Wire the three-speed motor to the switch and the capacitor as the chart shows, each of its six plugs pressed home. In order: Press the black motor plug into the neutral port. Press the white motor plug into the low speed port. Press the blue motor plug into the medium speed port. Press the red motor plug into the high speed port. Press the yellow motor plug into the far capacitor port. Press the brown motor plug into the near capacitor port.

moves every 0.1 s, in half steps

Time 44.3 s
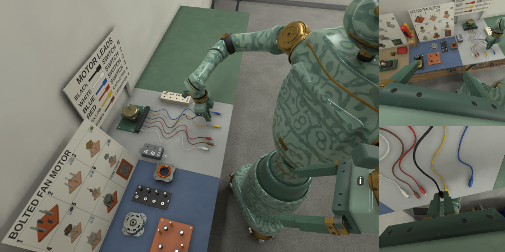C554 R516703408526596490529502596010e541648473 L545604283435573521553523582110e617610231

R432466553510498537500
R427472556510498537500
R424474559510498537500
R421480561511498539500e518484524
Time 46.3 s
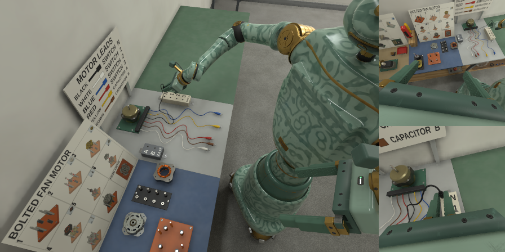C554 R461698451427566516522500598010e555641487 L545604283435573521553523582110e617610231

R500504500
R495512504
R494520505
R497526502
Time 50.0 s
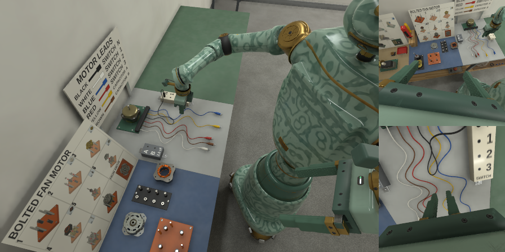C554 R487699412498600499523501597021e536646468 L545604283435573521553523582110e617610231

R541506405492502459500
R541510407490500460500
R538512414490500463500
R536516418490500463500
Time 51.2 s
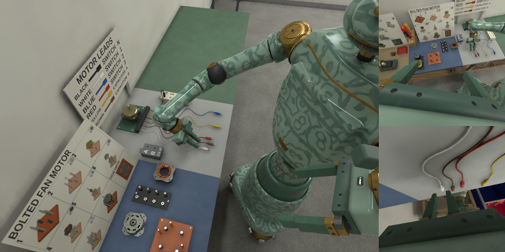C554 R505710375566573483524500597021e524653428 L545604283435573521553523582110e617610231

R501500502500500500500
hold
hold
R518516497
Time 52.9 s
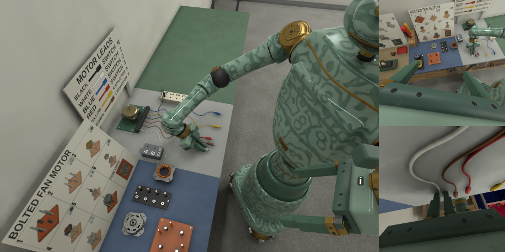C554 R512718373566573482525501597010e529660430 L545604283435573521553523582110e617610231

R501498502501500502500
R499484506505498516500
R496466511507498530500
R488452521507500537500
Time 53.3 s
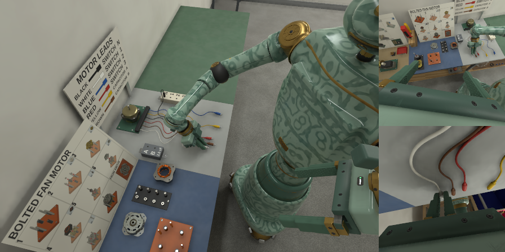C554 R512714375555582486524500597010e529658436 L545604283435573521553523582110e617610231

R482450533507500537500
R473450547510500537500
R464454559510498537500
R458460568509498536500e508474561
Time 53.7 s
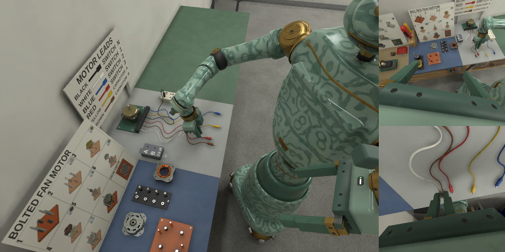C554 R505704386529595492524501597010e528652450 L545604283435573521553523582110e617610231

R454464576509500536500e516478562
R451470581509500538500
R449472585509498538500
R448478588510498537500
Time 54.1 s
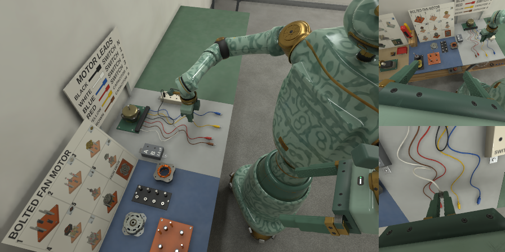C554 R495697403502600498523501597010e533647463 L545604283435573521553523582110e617610231

R447480589510500537500
R446484592510500537500
R448488591509500538500
R450492587510500540500
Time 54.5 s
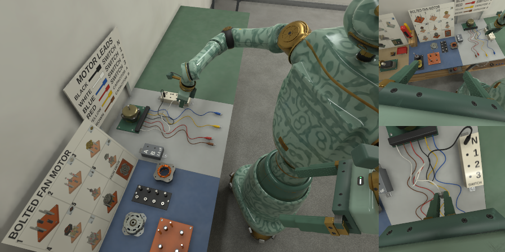C554 R483695423475597505523501597010e541642476 L545604283435573521553523582110e617610231

R452496583510498540500
R454500579509498538500
R457504577509500538500
R461506569510500540500
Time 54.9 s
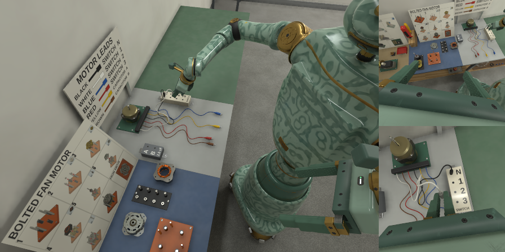C554 R474695439449585512523500597010e549637485 L545604283435573521553523582110e617610231

R468510561510500540500
R474514549509498538500
R480516537507498537500
R491512522505500524500
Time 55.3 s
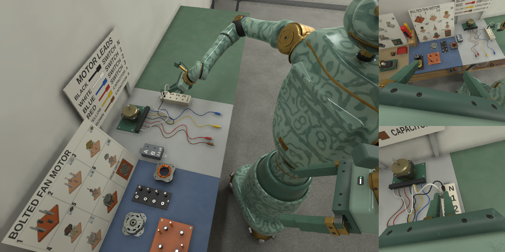C554 R469698449428568516522500598010e555636489 L545604283435573521553523582110e617610231

hold
hold
hold
R500500500
R500502500
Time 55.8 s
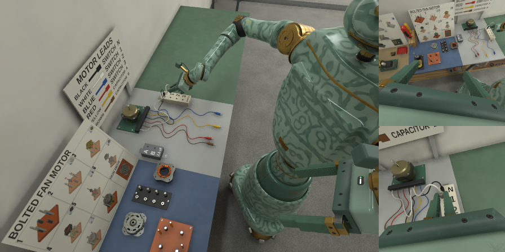C554 R468698449427567517522500598010e556636490 L545604283435573521553523582110e617610231

R500518500
R500534500
R500538500
R502534499
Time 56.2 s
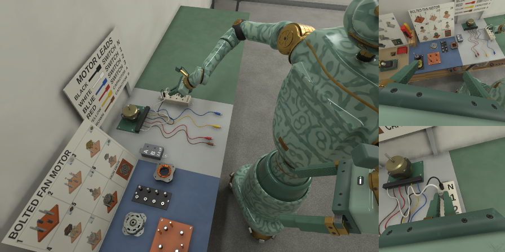C554 R468704449427567517522500597010e556640488 L545604283435573521553523582110e617610231

R503528500
R503526500
R502526499
R502532499
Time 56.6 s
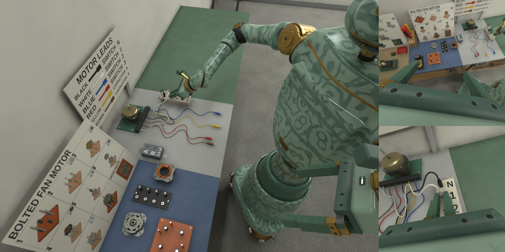C554 R468708449426565517523500597010e556643487 L545604283435573521553523582110e617610231

hold
R502520499
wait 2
R502508499
R502498499
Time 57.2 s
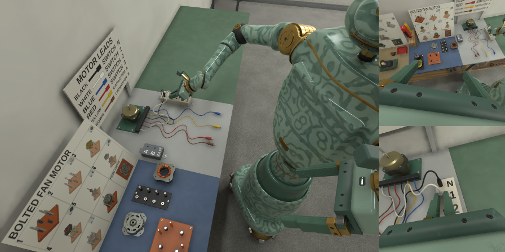C554 R468709450426565517523500597010e556644486 L545604283435573521553523582110e618610231

hold
hold
R502496499
hold
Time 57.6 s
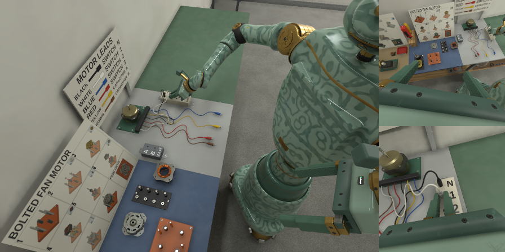C554 R468709450427567517522500597010e556643487 L545604283435573521553523582110e617610231

R502496499500498500511
R502498499
R502500499
hold
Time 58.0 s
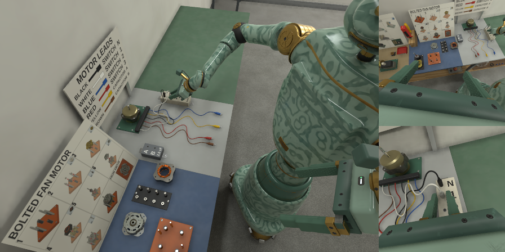C554 R468709449427567516522500598021e556643487 L545604283435573521553523582110e617610231

R503502500499502498500
R512494499494504485500
R519486496490504470500
R528476494488504464500
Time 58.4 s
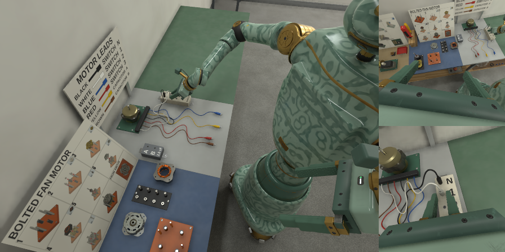C554 R470708449435574515524501597021e555640487 L545604283435573521553523582110e617610231

R536474491487504462500
R543474488486504461500
R548474487486504461500
R554476485486504461500
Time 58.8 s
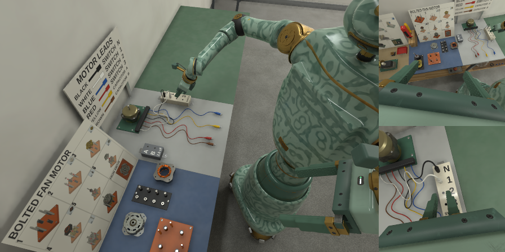C554 R479703446458590508527504596021e554634489 L545604283435573521553523582110e617610231

R558478481489506461500
R563482481489506461500
R566486478486504461500
R568490477486504461500
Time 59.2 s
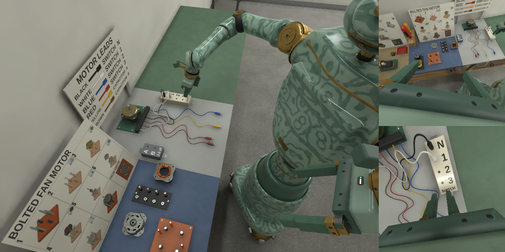C554 R492699442484599500531505595021e553630490 L545604283435573521553523582110e617610231

R571496478487504460500
R569502476487506460500
R567506476486506461500
R563510478486504461500
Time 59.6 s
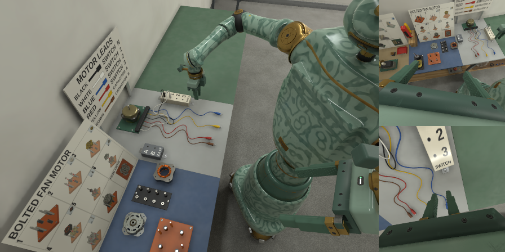C554 R506699437511599490536505593021e553630490 L545604283435573521553523582110e617610231

R561516478489504461500
R556522478489504461500
R550524480486504461500
R541528485486506461500
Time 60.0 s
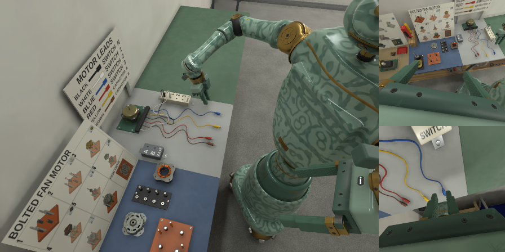C554 R518704432538591480539503592021e551635488 L545604283435573521553523582110e617610231

R533528488487506462500
R526528488487504462500
R518524491489504466500
R509514496493502478500
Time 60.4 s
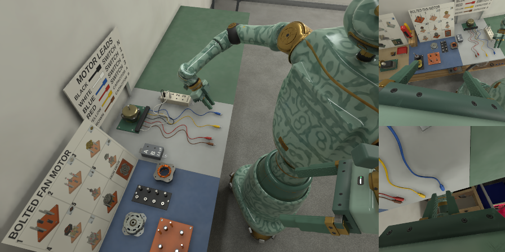C554 R523710430560575471543501590021e548642482 L545604283435573521553523582110e617610231

hold
hold
hold
hold
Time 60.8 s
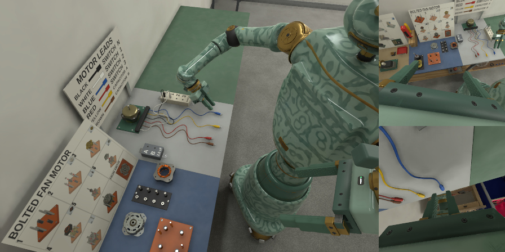C554 R524710430562572470543500590021e547643481 L545604283435573521553523582110e617610231

R518518491500492500500
R535536484500486500500
R535536484500490500500
R526526491
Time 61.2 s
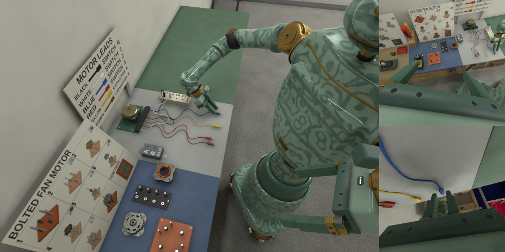C554 R529716427564572474538500593021e548646480 L545604283435573521553523582110e617610231

R516518495
R510512497
hold
R502500499
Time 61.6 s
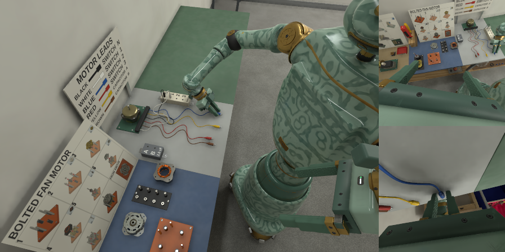C554 R531718426564572474538500593021e549648480 L545604283435573521553523582110e617610231

hold
hold
R500500500500500500479
hold
hold
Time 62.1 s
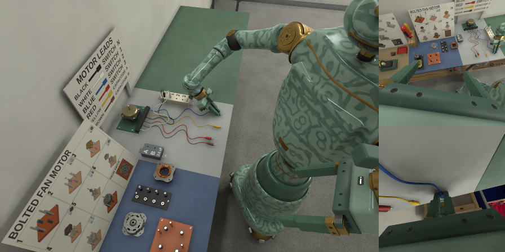C554 R531718426564572474538500593010e549648480 L545604283435573521553523582110e617610231

hold
R501498502501500504500
R498486501505498516500
R497472502509496528500
R492462503512496536500
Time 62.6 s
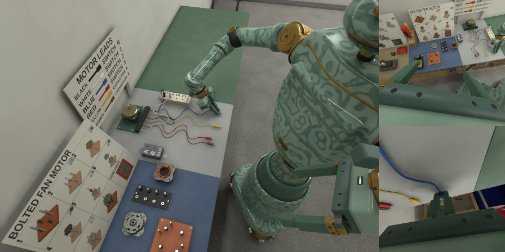C554 R531716427556580478536501593010e550644483 L545604283435573521553523582110e617610231

R486456505510498537500
R474454509510498537500
R465454513510496537500
R456456515510496537500
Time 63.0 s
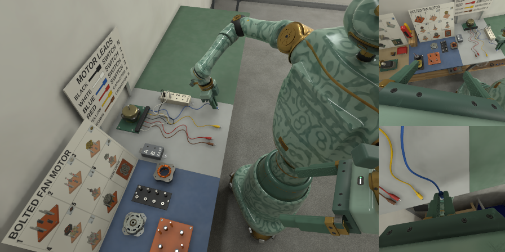C554 R526706429532594486534503594010e553634489 L545604283435573521553523582110e617610231

R449458518510496537500
R441464521512498536500
R436470525512498536500
R433474524511496539500
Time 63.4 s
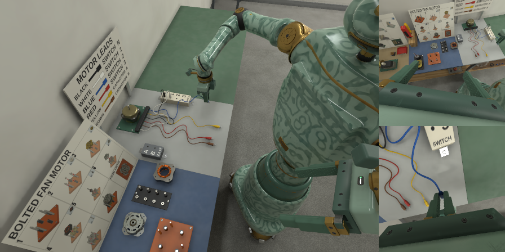C554 R514699433506600494531503595010e555628491 L545604283435573521553523582110e617610231

R432478526511496539500
R432482526511496539500
R430488527511498539500
R431492528511498539500
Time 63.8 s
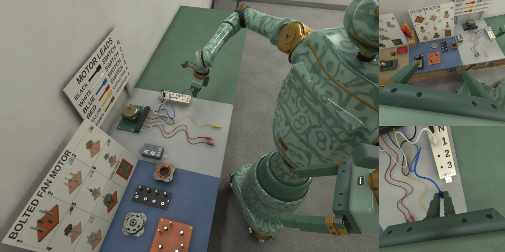C554 R499695439478598503528503596010e556626492 L545604283435573521553523582110e617610231

R435496526511496539500
R438502524511496539500
R444506522511496539500
R450510520511496539500
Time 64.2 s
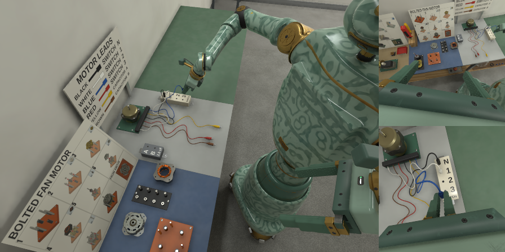C554 R486695444452587510525503597010e556627492 L545604283435573521553523582110e617610231

R456512518511496539500
R464516515511498539500
R471516511511498534500
R485510506507498522500
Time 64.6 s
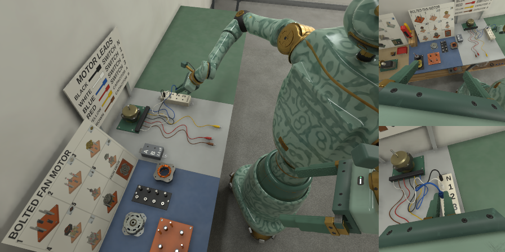C554 R477698447431570515522501597010e557632492 L545604283435573521553523582110e617610231

hold
hold
hold
hold
hold
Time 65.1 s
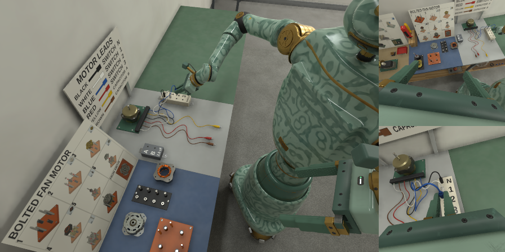C554 R477698447428568516522500598010e557633491 L545604283435573521553523582110e617610231

R501518502501500502500
R501536502
R502540499
R502532499
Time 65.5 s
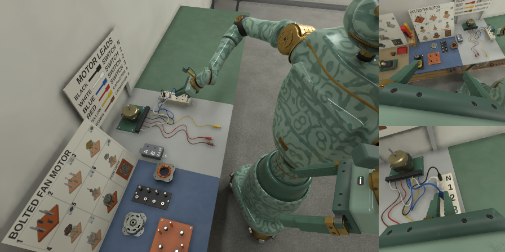C554 R477704447428567516522500598010e557637490 L545604283435573521553523582110e617610231

R503528500
R503526500
R502528499
R502532499
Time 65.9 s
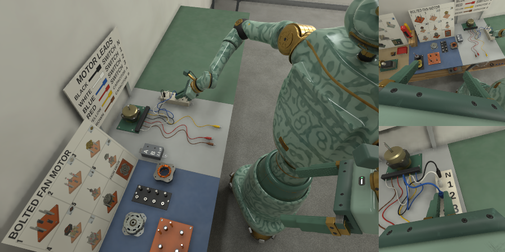C554 R477708447426566517522500598010e558640489 L545604283435573521553523582110e617610231

R502530499
hold
R503522500
hold
R503520500
R502510499
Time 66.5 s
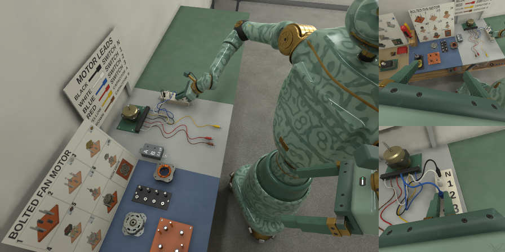C554 R477709447426565517522500598010e558641489 L545604283435573521553523582110e618610231

R502500499
R502496499
hold
hold
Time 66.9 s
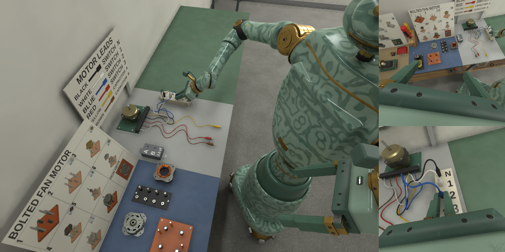C554 R476709448428567516522500598010e558640489 L545604283435573521553523582110e617610231

R502498499500500500511
hold
R502500499
R503500500500500497500
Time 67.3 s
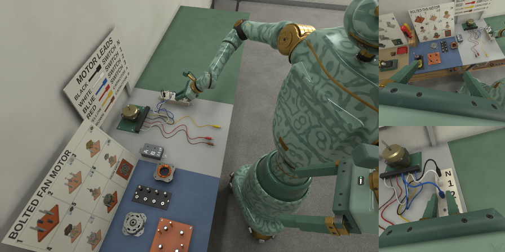C554 R477709447428567516522500598021e558640489 L545604283435573521553523582110e617610231

R512494499498500484500
R521482495495500469500
R530474483491498462500
R534470475493498460500
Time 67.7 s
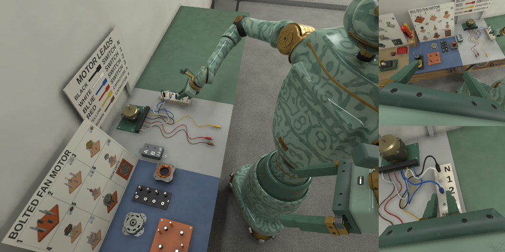C554 R480706446441579513521499598021e556635490 L545604283435573521553523582110e617610231

R538472464493498460500
R539474456493498460500
R539476446493498460500
R538478440495498459500
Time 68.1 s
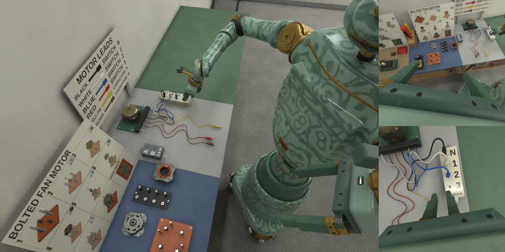C554 R489701437465593508519499598021e552635488 L545604283435573521553523582110e617610231

R537484433493500458500
R535490427492500459500
R533494423493498460500
R532498422493498460500
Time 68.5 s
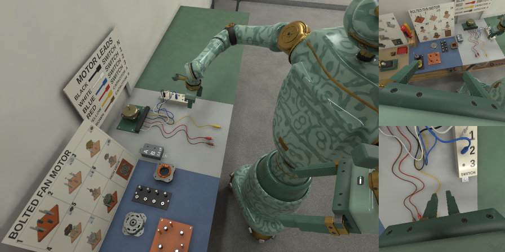C554 R496698422493600503518499598021e543641479 L545604283435573521553523582110e617610231

R530502423493498460500
R528506424494498462500
R528512427494500462500
R528516430493500460500
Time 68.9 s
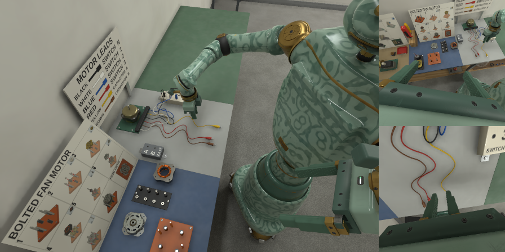C554 R502700406521598498516498599021e533645465 L545604283435573521553523582110e617610231

R527520435493498460500
R524522442494498462500
R523528453494498462500
R521530465491500462500
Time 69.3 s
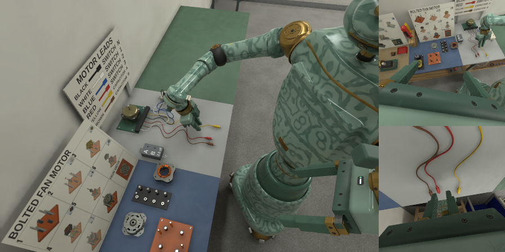C554 R506704394546589495514498599021e527649451 L545604283435573521553523582110e617610231

R519530476491500462500
R516528485494498465500
R510516493497498480500
R503504498498500494500
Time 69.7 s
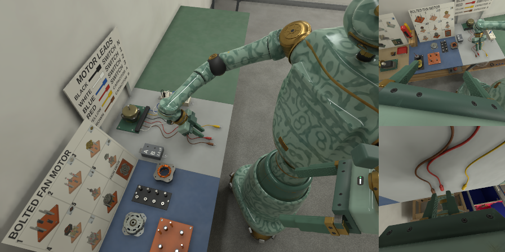C554 R510710389568573491513500599021e526652441 L545604283435573521553523582110e617610231

hold
hold
R519520498500502500500
R536536498500504500500
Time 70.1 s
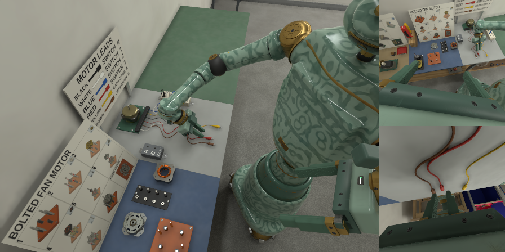C554 R510710389568573490513500599021e526653441 L545604283435573521553523582110e617610231

R536536498500504500500
R526526498
R518518497
R512510499
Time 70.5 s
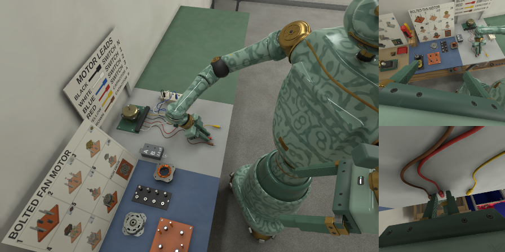C554 R517718389568572489516500599021e530657443 L545604283435573521553523582110e617610231

R504504499
R503502500
hold
hold
R503502500502500499479
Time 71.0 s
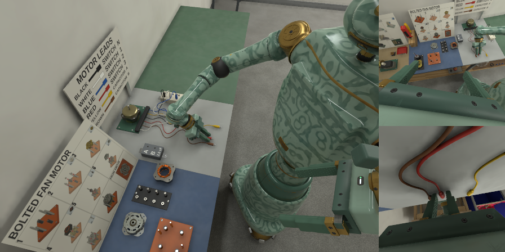C554 R518718388568572489516501599021e530658443 L545604283435573521553523582110e617610231

hold
hold
R501502502501500502500
R501494502503500510500
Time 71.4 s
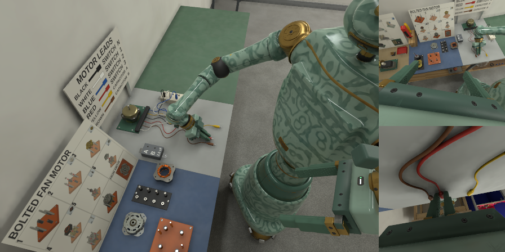C554 R518718388567573489516500599010e530658443 L545604283435573521553523582110e617610231

R501480504505500524500
R496464508506500535500e511486552
R492456516506502538500
R486452525506502538500
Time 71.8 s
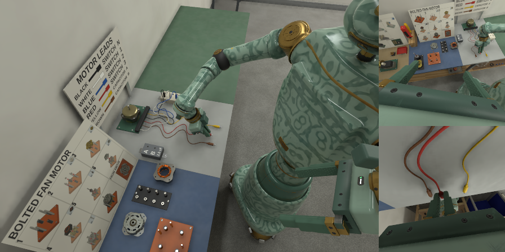C554 R517711391547588492517499599010e532655453 L545604283435573521553523582110e617610231

R479452533507500537500
R472454543507500537500
R468458551507502537500
R466462558507502537500
